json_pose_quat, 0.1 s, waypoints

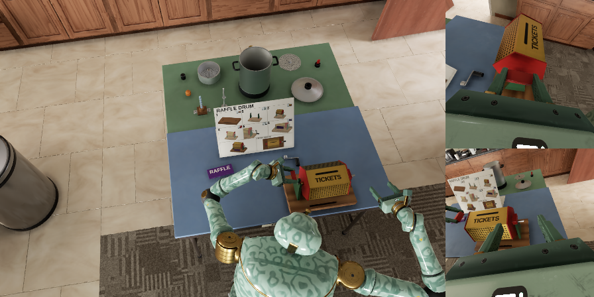R 506 -345 322, 80 42 -43, 47 -88 1, 72. L 528 20 227, 28 -80 -53, -94 -33 0, 49. Base. Camera -216 127 1758, 47 14 -87, 22 -97 -4
{"right": {"position": [0.506, -0.345, 0.322], "rotation": [0.127, -0.819, -0.206, -0.520], "gripper": 0.072}, "left": {"position": [0.528, 0.020, 0.227], "rotation": [0.280, 0.713, -0.506, 0.398], "gripper": 0.049}, "base": [0.000, 0.000, 0.000]}

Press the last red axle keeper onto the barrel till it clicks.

{"right": {"position": [0.506, -0.346, 0.322]}, "left": {"position": [0.529, 0.004, 0.226], "rotation": [0.280, 0.715, -0.495, 0.406], "gripper": 0.039}, "base": [-0.001, -0.001, 0.000]}
